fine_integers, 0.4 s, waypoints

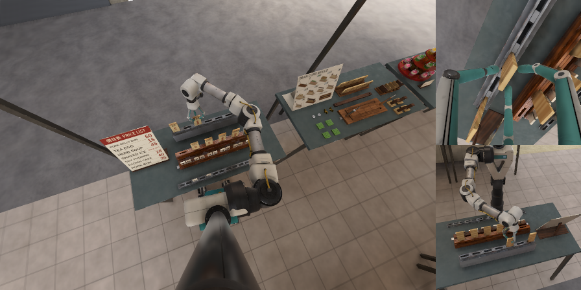R 628 26 235, 0 0 -100, -99 -14 0, 41, tips 0 -27 200, 23 13 200, -23 14 200. Base. Camera 34 -16 1159, 35 -7 -93, -20 -98 0
62751,2629,23454,-23679,20601,23,4083,0,-2662,19988,2330,1311,19972,-2339,1366,19979,0,0,0

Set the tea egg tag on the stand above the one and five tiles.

62742,2629,23445,-23607,20757,51,3227,0,-2219,20041,1853,1066,20024,-1857,1083,20031,64,-17,3
